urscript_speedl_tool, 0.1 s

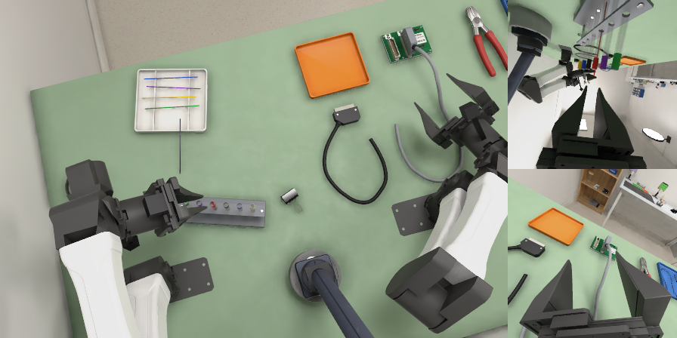R 350 815 330, -41 39 83, 66 -50 56, 75. L -99 773 106, 85 43 31, -35 0 94, 18. Camera 934, 0 98 21, 100 0 0

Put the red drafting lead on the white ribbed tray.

speedl(in_tool([0.000, 0.000, 0.000, 0.00, 0.00, 0.00]), a=5) # right
rq_move(0) # right
speedl(in_tool([0.000, 0.000, 0.000, 0.01, 0.01, 0.05]), a=5) # left
rq_move(194) # left
